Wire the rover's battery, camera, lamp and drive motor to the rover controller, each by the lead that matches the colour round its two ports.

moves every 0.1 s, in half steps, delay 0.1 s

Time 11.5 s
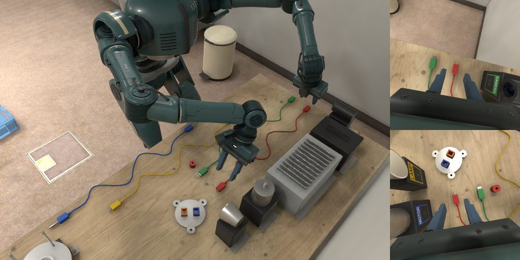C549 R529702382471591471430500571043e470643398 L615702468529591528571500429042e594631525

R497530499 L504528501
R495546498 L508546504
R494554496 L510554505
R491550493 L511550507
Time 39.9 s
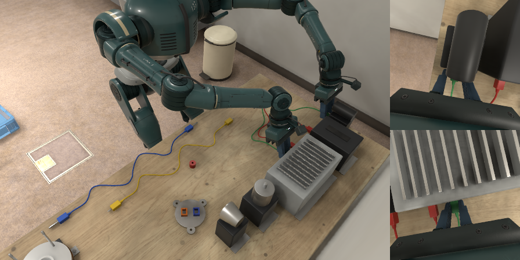C549 R581708406525593474429499429022e493646413 L629707453519596481427501432034e597638533

hold
hold
hold
R494482506501500502500 L495482504
R481462513501502502508 L486464509500498500508
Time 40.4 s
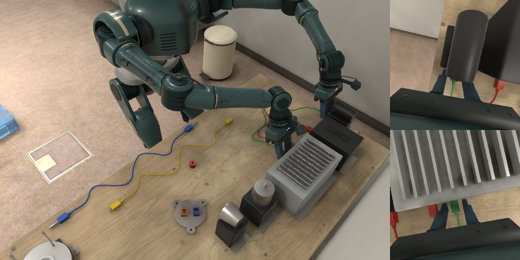C549 R581708406525593474429499429034e493646413 L629707453519596481427501432034e597638533

R457446511500512500500 L469450515499486498500
R430442502500524500500 L451448522499472498500
R403454486500538500500 L435460521501460497500
R385474476502548499500 L428478520501450497500
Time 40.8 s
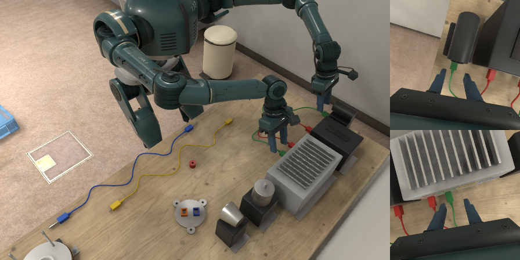C549 R572699407522593472423499436042e486640408 L623698456521596483434501425042e597632538

R375490471503554501500 L423490515501446497500
R372494470501556502500 L421494518499446496500
R373496472501554502500 L422496520499446496500
R373498472501554502500 L422498520499446498500e490478472
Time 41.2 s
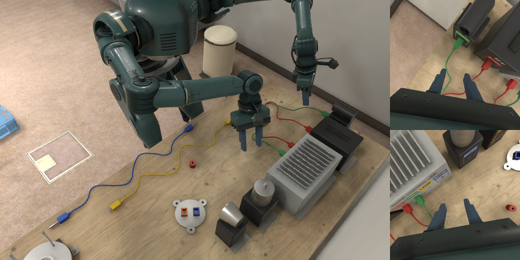C549 R547694402511593466405499468042e469636398 L607695460529595492466503406042e596627538

R373500472501554502500 L421496518501446497500
R373500472500554500500 L421496518501446497500
R371500474502554499500 L420498519499444498500
R371498474503554501500 L421496518499446496500
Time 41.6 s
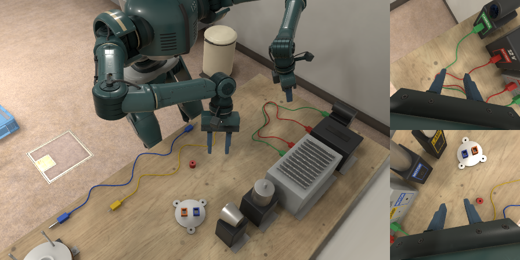C549 R520694396498593464400500506042e450635393 L590694464532595504505503400042e594623531

R371498474501556502500 L420496519501446496500
R371498474501556502500 L418496519501444497500
R374498476501554502500e397504514 L420498519499446498500
R380498475500552500500e399502522 L423498517499448498500
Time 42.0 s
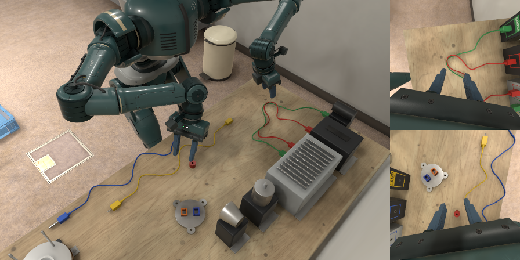C549 R493693391484593468410500544042e429637392 L573693468531594517544502410042e591621523

R398498482500544500500 L437496514499458498500
R425498487501532502500 L453496511501468497500
R459498494501518502500 L474498505
L492500501500494500500
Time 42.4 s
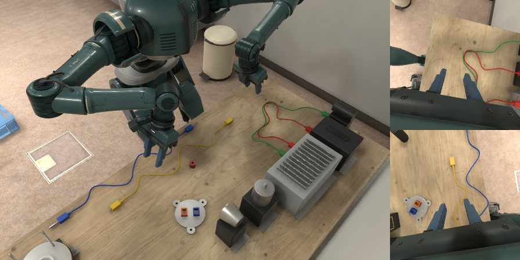C549 R472693387475593475428500570042e411638397 L559692471526593526569500428042e587620516

R499500498
hold
hold
B500496500
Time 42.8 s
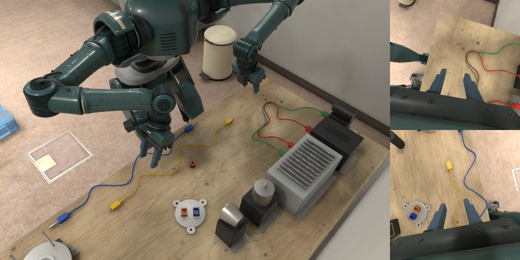C549 R471692387474593475430500572042e409638397 L558692471526593526571500430042e587620515

B500490500
B500482500
B500476500
B500471501
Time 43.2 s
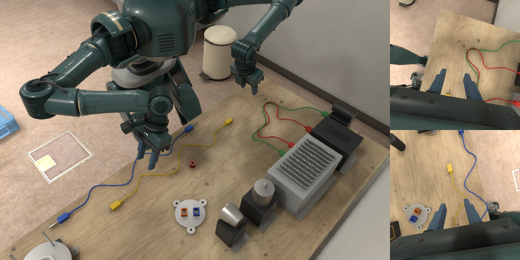C549 R468692384474593475430500572042e407638395 L556692468526593526571500430042e584620513

B500468501
B500466501
B500466500
B500468500
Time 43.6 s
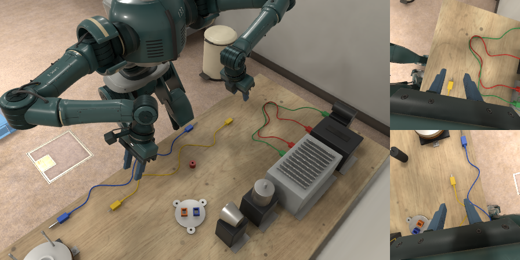C549 R459692375474593475430500571042e398638385 L546692459526593526571500430042e575620504

B500471500
B500477500
B500483500
B500490500
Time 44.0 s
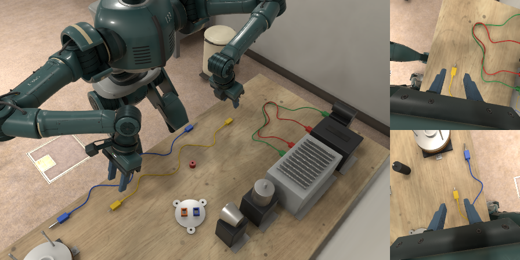C549 R450693366474593475430500571042e389638377 L537692451526593526571500430042e566620495

hold
hold
hold
hold
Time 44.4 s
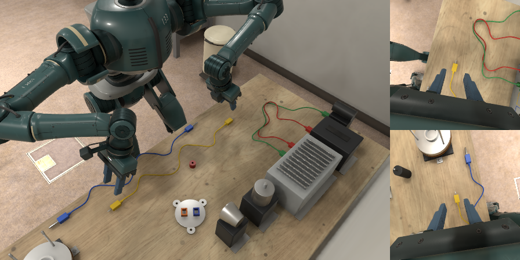C549 R448693364474593475430500571042e387638375 L536692449526593526571500430042e564620493

hold
R500518500 L500518500
R500536500 L500536500
R500546500498500501500 L499546498
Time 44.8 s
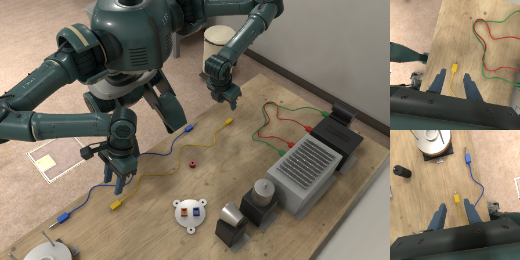C549 R448694364474593475430500571042e387638375 L536693449526593526571500430042e564621493

R500542500 L500542500
R500526500 L500526500
L500510500
hold
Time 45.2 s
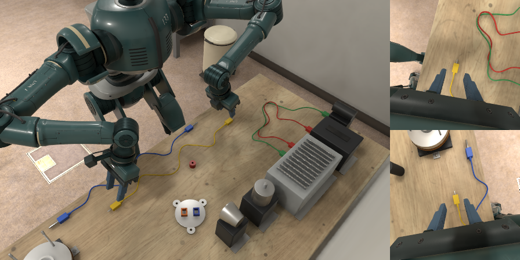C549 R448702364474593474430500571042e388641374 L536702449526593526571500430042e565625491

hold
R500514500500500500492 L503514501500502500492
R498530501 L505530502
R496546499 L508546504500502500500
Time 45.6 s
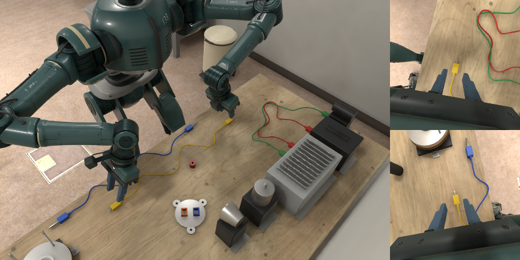C549 R448704364474593474430500571035e388641374 L536704449526593526571500429034e565626491

R495552498 L508550505500504500500
R494550494 L509548507
R493540492 L509540507
R494528494 L508528505
